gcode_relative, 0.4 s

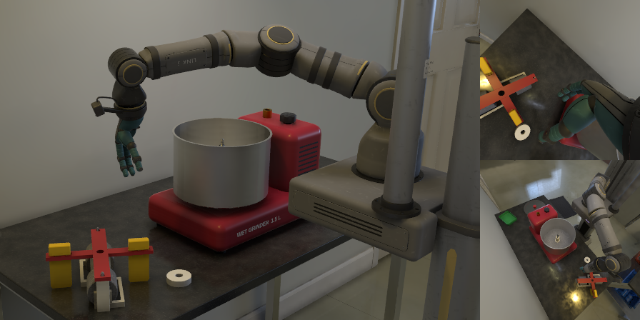R 425 385 226, -45 3 -89, 84 -33 -43, 72, tips 12 -3 104, 20 81 105, 5 82 105. Base. Camera -670 1234 731, 65 -69 -33, -72 -69 4

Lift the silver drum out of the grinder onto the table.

G91 G1 X-6.3 Y-46.3 Z35.1 A0.6 B10.0 C-12.4 S71.9
